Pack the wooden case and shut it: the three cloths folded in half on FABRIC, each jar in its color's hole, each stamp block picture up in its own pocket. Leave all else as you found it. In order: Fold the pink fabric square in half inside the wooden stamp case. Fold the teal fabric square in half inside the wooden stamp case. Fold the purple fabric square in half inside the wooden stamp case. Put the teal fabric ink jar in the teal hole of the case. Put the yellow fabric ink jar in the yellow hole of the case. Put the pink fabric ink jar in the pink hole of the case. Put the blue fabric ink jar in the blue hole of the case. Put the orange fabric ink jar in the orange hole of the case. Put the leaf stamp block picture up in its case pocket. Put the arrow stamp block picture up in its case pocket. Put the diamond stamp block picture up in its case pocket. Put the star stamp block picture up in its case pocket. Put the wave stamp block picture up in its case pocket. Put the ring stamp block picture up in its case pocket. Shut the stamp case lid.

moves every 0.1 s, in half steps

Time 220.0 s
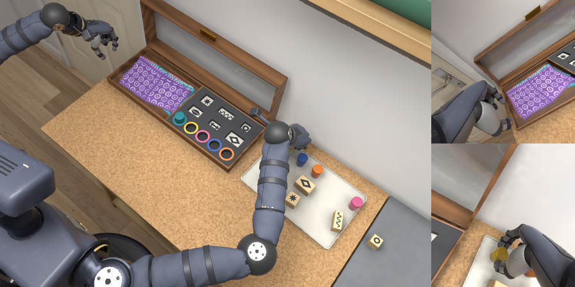C560 R563757399500600500577500564028t515524625i524566626m506568626r490540566l479539559e529718304 L419726467507600494436500423019t515477624i515430626m506457574r490459566l479461560e329708429

Rt500501500i500498500m500494500
Rt500502499i499497499m500499499
Rt501509498i499495498m500498498r500500499
Rt502516496i499492498m500496497r500500497l500500497
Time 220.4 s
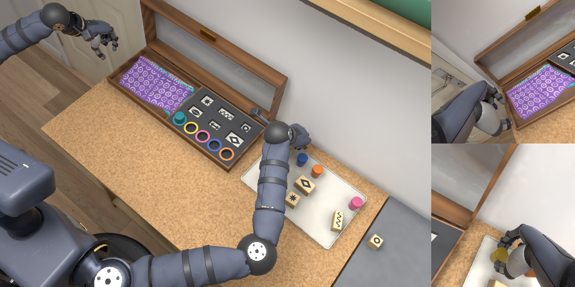C560 R563757399500600500577500564026t515525624i524564626m506567625r490540566l479539559e529718304 L419726467507600494436500423019t515477624i515430626m506457574r490459566l479461560e329708429

Rm500495498
Rr500500497l501500497
Rt501514497m500494499r500500497l501501498
Ri498492497m500494498l501501498
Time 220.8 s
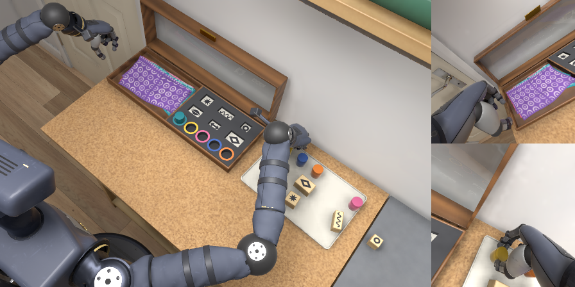C560 R563757399500600500577500564025t515526624i524564626m506567625r490540562l479540556e529718304 L419726467507600494436500423019t515477624i515430626m506457574r490459566l479461560e329708429

Rr500500497l500500498
Rt501515496i498491497r500500497l500500498
Rl500500498
Rt502516496r500501497l500501498
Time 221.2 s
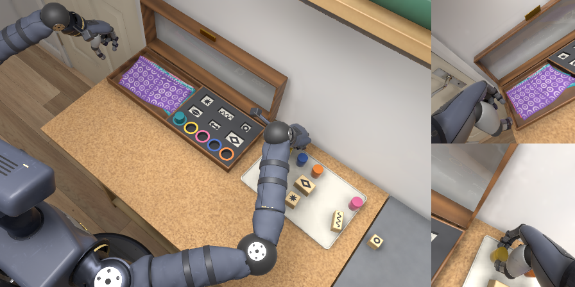C560 R563757399500600500577500564024t514526624i524564625m507566625r490540559l479540553e529718304 L419726467507600494436500423019t515477624i515430626m506457574r490459566l479461560e329708429

R499494498m499493498l500501498
R499484498t502517496
R500468500r500501499l500501499
R498454501
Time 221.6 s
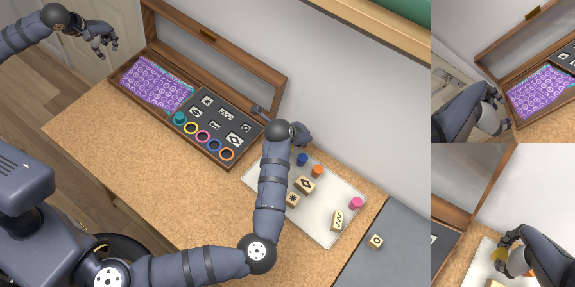C560 R563754399500600500577500564024t515526624i524564625m506566625r490541557l478541551e529717304 L420726467507600494436500423019t515477624i515430626m506457574r490459566l479461560e329708429

R490444500t502517495i499490497m500493497r500502499
R474440495
R448450492e497472487
R423472488
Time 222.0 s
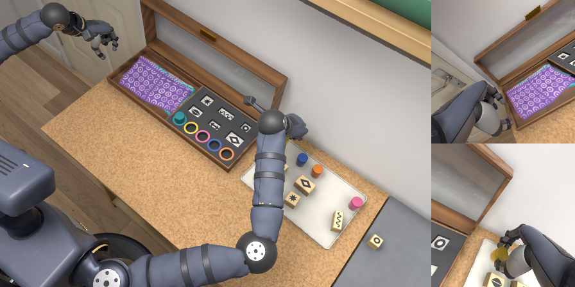C560 R558743398500600500576500564024t515526624i525564625m506566625r490543556l478542551e528712304 L420726467507600494436500423019t515477624i515430626m506457574r490459566l479461560e329708429

R407488490
R402496494
R400498501
R399500509
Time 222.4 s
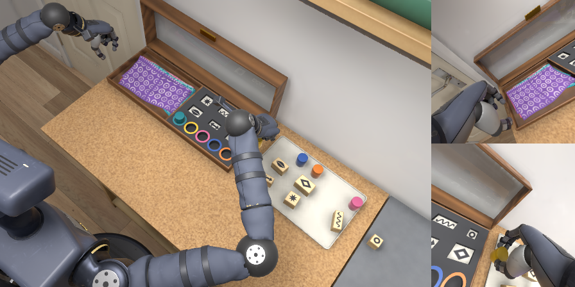C560 R535741397500600500577500564024t515526624i525564625m506566625r490543556l478542551e528710302 L419726467507600494436500423019t515477624i515430626m506457574r490459566l479461560e329708429

R402498520
R406500532
R406502539
R409502542e476478561
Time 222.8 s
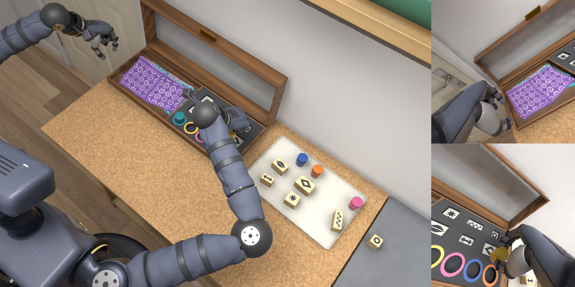C560 R514741403500600500577500564024t515526624i525564625m506566625r490543556l478542551e526707311 L419726467507600494436500423019t515477624i515430626m506457574r490459566l479461560e329708429

R410502544
R410500544
R412502542
R415502540
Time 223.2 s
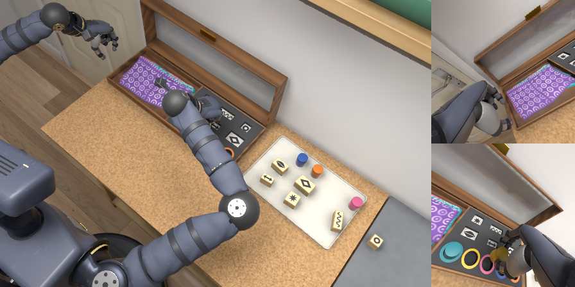C560 R496742413500600500577500564024t515526624i525564625m506566625r490543556l478542551e519704325 L419726467507600494436500423019t515477624i515430626m506457574r490459566l479461560e329708429

R429508532
R450520523
R473528513
R489528506
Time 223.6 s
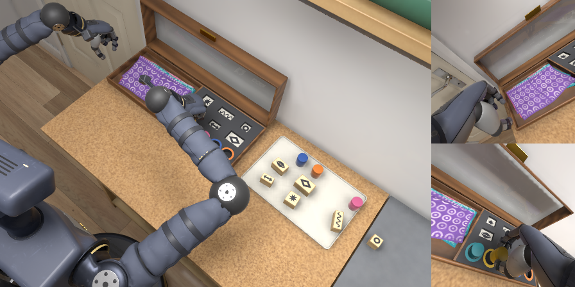C560 R486746417500600500577500564024t515526624i525564625m506566625r490543556l478542551e514704334 L419726467507600494436500423019t515477624i515430626m506457574r490459566l479461560e329708429

R497520500501498502500
hold
hold
hold
R500502500
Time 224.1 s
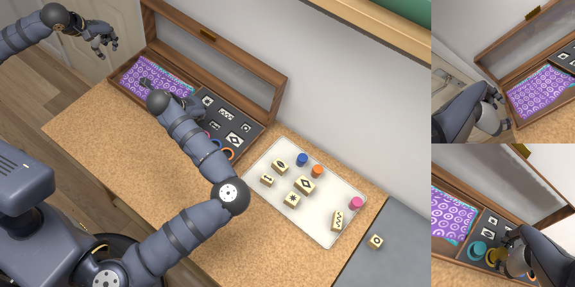C560 R486748417499600500576500565024t515526624i525564625m506566625r490543556l478542551e514705334 L419726467507600494436500423019t515477624i515430626m506457574r490459566l479461560e329708429

R500504500499502498500
R503506500
R501508502
R500510500
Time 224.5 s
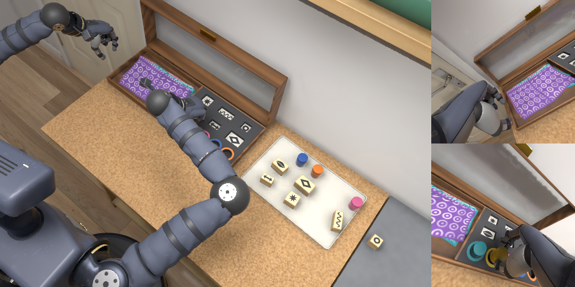C560 R486749417500600500577500564024t515526624i525564625m506566625r490543556l478542551e514705335 L419726467507600494436500423019t515477624i515430626m506457574r490459566l479461560e329708429

R499512498
R500512500
R500512500
R500512500
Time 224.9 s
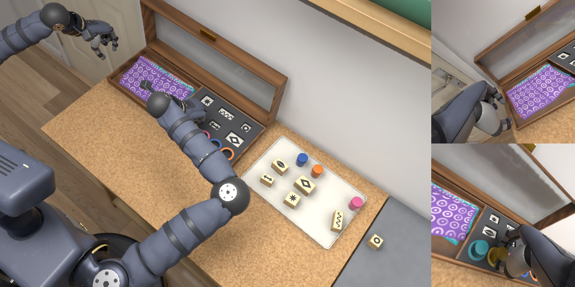C560 R486752417500600500577500564024t515526624i525564625m506566625r490543556l478542551e514707335 L419726467507600494436500423019t515477624i515430626m506457574r490459566l479461560e329708429

R500510500
R502510499
R500510500
R500508500
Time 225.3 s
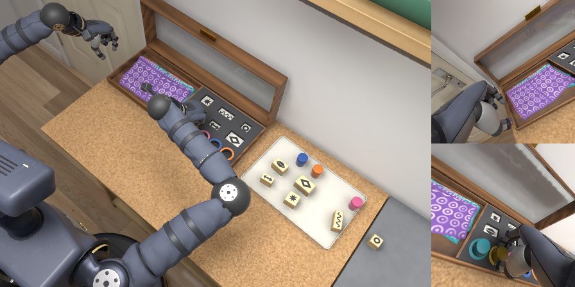C560 R486754417500600499577500564024t515526624i525564625m506566625r490543556l478542551e514708335 L419726467507600494436500423019t515477624i515430626m506457574r490459566l479461560e329708429

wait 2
Rt501509498i499495499m500496499
Rt500499500i500499500m500499500
Rt500498500i500502500m500502500
Rt500497500i500503500m500503500
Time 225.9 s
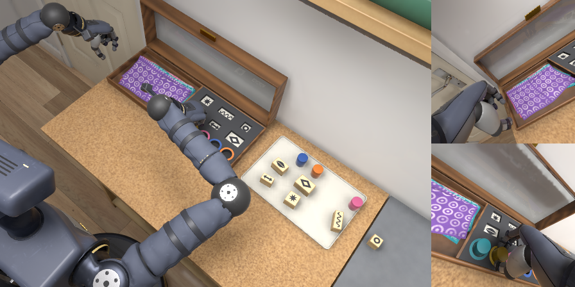C560 R486754417500600500577500564027t514524624i525565626m506567625r490543556l478542551e514708335 L419726467507600494436500423019t515477624i515430626m506457574r490459566l479461560e329708429

Rt500497500i500504500m500504500
Rt500493500i500510500m500508500r500499502l500499501
Rt500493500i499511500m500508500r500497503l501497503
Rr500498506l500499504
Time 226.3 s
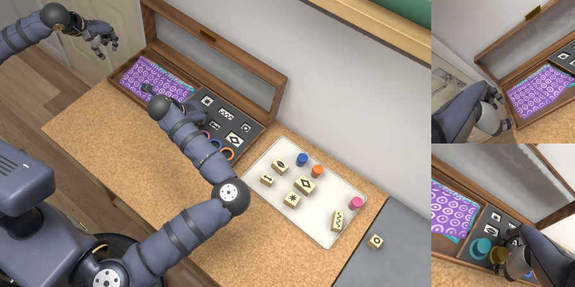C560 R486755417500600500577500564041t514518624i525574626m506575625r490541558l478541552e514708335 L419726467507600494436500423019t515477624i515430626m506457574r490459566l479461560e329708429

Rr500499504l500499503
Rt501499500r500500503l500501504
Rr500500502l501499504
Rr500500502l501499504
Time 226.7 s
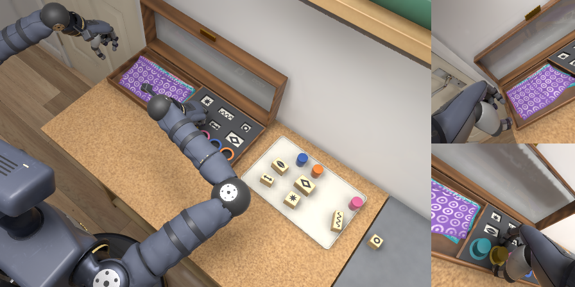C560 R486755417500600500577500564047t515516624i524578626m506577625r490540562l478540556e514708335 L419726467507600494436500423019t515477624i515430626m506457574r490459566l479461560e329708429

Rr500500502
Rr500500502
Rr500500502
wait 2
R499490498
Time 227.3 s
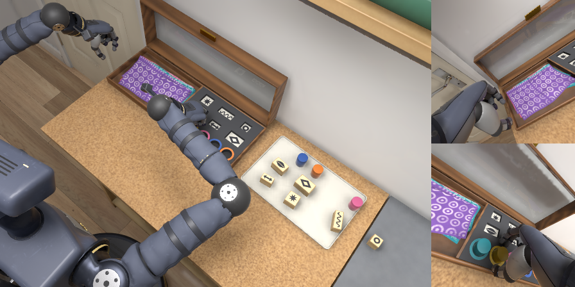C560 R486754417500600499577500564047t515516624i524578626m506577625r491540565l479539559e514708335 L419726467507600494436500423019t515477624i515430626m506457574r490459566l479461560e329708429

R499476498
R502458499
R509446496502500499500
R532450483502502499500
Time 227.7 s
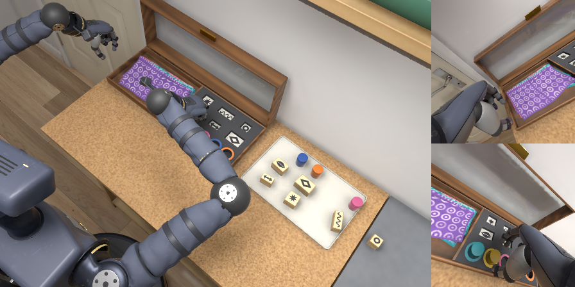C560 R487745416501600500577499564047t515516624i524578626m506577625r491540565l479539559e514704334 L419726467507600494436500423019t515477624i515430626m506457574r490459566l479461560e329708429

R559462468501504502500
R578480458501506502500
R588492453500506500500
R591496451500506500500
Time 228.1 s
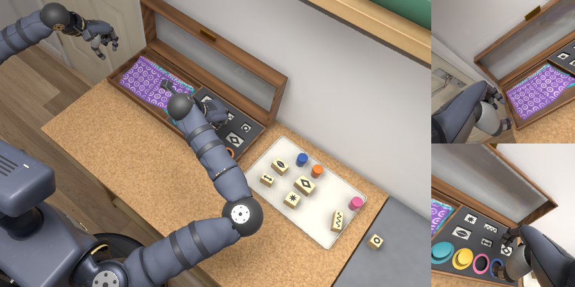C560 R504741408500600501579500561047t515516624i524578626m506577625r491540565l479539559e521704322 L420726467507600494436500423019t515477624i515430626m506457574r490459566l479461560e329708429

R589496452500506500500
R589496452500506500500
R591496451499506498500
R591496451499506498500
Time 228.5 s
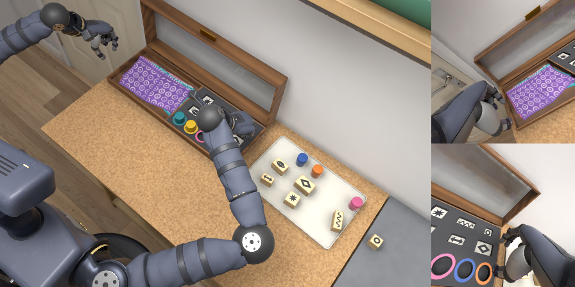C560 R521741399500600501582500558047t515516624i524578626m506577625r491540565l479539559e526707308 L419726467507600494436500423019t515477624i515430626m506457574r490459566l479461560e329708429

R589496452500506500500
R589498452500508500500
R589500452500508500500
R589502452500508500500
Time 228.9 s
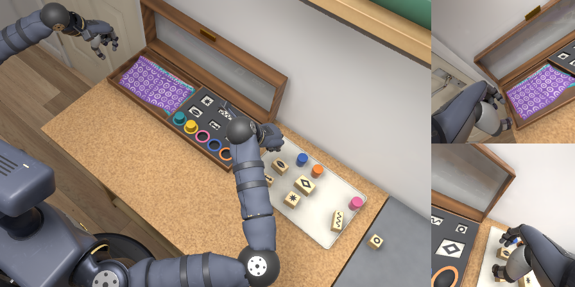C560 R543740387500600501585500553047t515516624i524578626m506577625r491540565l479539559e529710296 L419726467507600494436500423019t515477624i515430626m506457574r490459566l479461560e329708429

R590502454500508500500
R590504454500508500500e502506463
R590506454499508498500
R590506454499508498500
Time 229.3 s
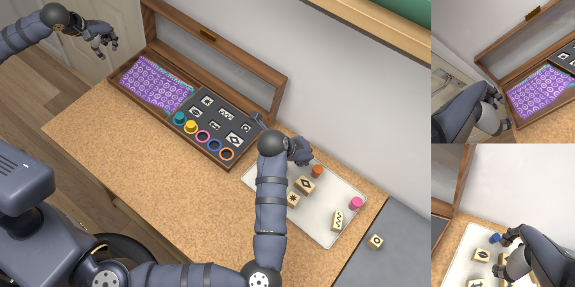C560 R562741377500600500588500548047t515516624i524578626m506577625r491540565l479539559e530712288 L419726467507600494436500423019t515477624i515430626m506457574r490459566l479461560e329708429

R590506454500508500500
R589506452502508499500
R589508452502508499500
R590506454500508500500
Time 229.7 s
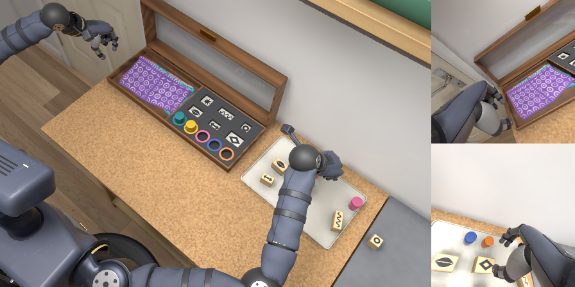C560 R579743369500600501590500544047t515516624i524578626m506577625r491540565l479539559e530715284 L419726467507600494436500423019t515477624i515430626m506457574r490459566l479461560e329708429

R590506454500508500500
R589506455500508497500
R589508455500508497500
R581510458499508498500
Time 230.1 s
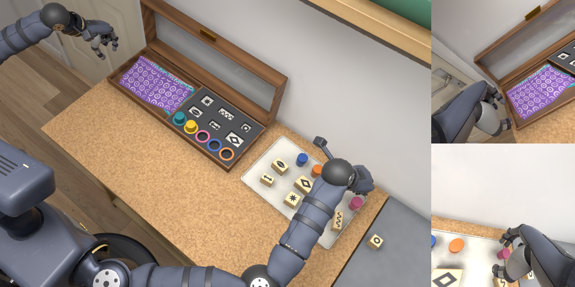C560 R599744359500600501592500538047t515516624i524578626m506577625r491540565l479539559e530716286 L419726467507600494436500423019t515477624i515430626m506457574r490459566l479461560e329708429

R572518463499508498500
R549530475
R526540488
R510540497
